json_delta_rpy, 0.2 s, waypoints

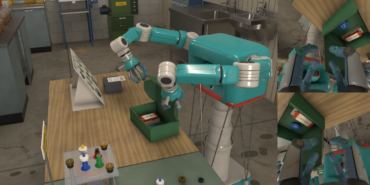R 482 -117 210, -40 35 -85, -92 -14 37, 38, tips 0 -26 123, 26 0 123, 0 26 123, -26 0 123. L 481 214 212, -39 -35 -85, 92 -12 -37, 38, tips 0 26 123, 26 0 124, 0 -26 123, -26 0 123. Base. Camera 1068 1129 777, -38 -82 -43, -90 43 -3

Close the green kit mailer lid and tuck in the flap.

{"right": {"position": {"x": -3.8, "y": -8.3, "z": 13.8}, "rotation": {"roll": 4.2, "pitch": -9.5, "yaw": 1.2}, "grip": 0.38, "thumb": {"thumb_x": 0.0, "thumb_y": -8.5, "thumb_z": 0.0}, "index": {"index_x": 8.0, "index_y": 0.0, "index_z": 0.0}, "middle": {"middle_x": 0.0, "middle_y": 8.0, "middle_z": 0.0}, "ring": {"ring_x": -8.5, "ring_y": 0.0, "ring_z": 0.0}}, "left": {"position": {"x": -3.5, "y": 8.1, "z": 13.8}, "rotation": {"roll": -3.5, "pitch": -9.7, "yaw": -1.5}, "grip": 0.38, "thumb": {"thumb_x": 0.0, "thumb_y": 8.0, "thumb_z": 0.0}, "index": {"index_x": 7.0, "index_y": 0.0, "index_z": 0.0}, "middle": {"middle_x": 0.0, "middle_y": -8.0, "middle_z": 0.0}, "ring": {"ring_x": -8.0, "ring_y": 0.0, "ring_z": 0.0}}}
